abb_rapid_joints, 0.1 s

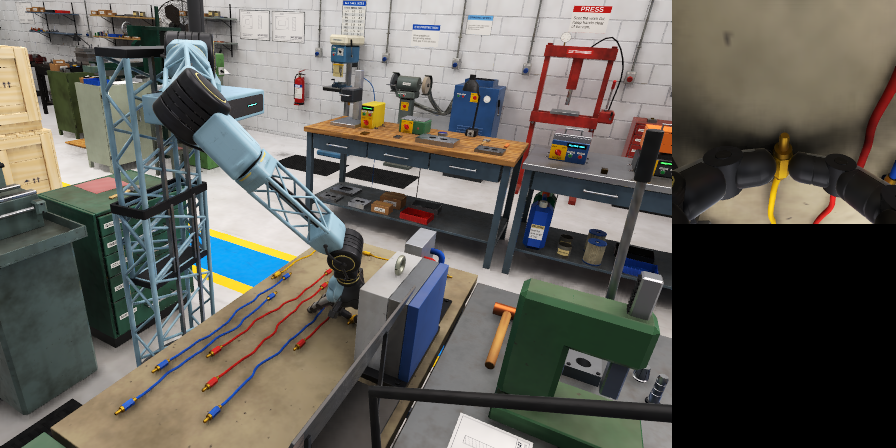R joints 57 94 45 88 -65 37 -157, 653 -158 8, 1 35 -94, -98 18 6, 8, tips 0 -18 158, 30 119 162, 0 13 160, -30 110 169. Torso joints 867. Base. Camera 925 -1160 746, -29 87 -40, 94 34 5
MoveAbsJ [57.3,94.0,45.5,87.9,-64.7,36.6,-157.2], vmax, fine, tool0;
g_MoveTo 8.0;
Set_thumb [0.0,-18.1,157.6];
Set_index [30.3,118.7,162.1];
Set_middle [0.0,13.2,159.5];
Set_ring [-30.3,109.7,169.1];
Set_torso [867.3];
Set_base [0.0,0.0,0.0];

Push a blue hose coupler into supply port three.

MoveAbsJ [57.4,94.1,45.4,88.0,-65.0,35.9,-157.2], vmax, fine, tool0;
g_MoveTo 0.0;
Set_thumb [0.0,-14.4,156.4];
Set_index [30.3,111.6,167.4];
Set_middle [0.0,9.1,157.4];
Set_ring [-30.3,113.7,165.9];
